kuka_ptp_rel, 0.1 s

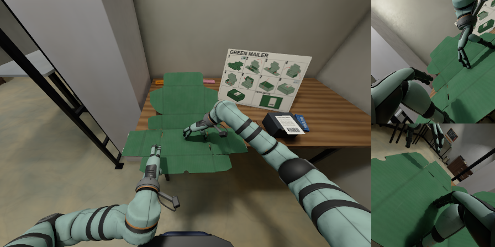R joints 60 31 -35 83 102 -89 -15, 553 -48 793, 1 3 -100, 9 100 3, 81, tips 13 -10 103, 18 88 105, 3 90 105. L joints 32 34 -62 141 0 -121 112, 417 100 836, 61 2 -80, -79 -9 -60, 81, tips 13 10 103, 18 -89 104, 4 -89 105. Torso joints 166. Base. Head 0 34. Camera 199 -1 1279, 68 0 -73, 0 -100 0

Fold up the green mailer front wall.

R: SET_middle({middle_x 0.1, middle_y -0.7, middle_z -1.1})
L: PTP_REL {A1 -0.49, A2 -0.21, A3 -3.47, A4 -3.00, A5 -5.52, A6 0.58, A7 2.50}
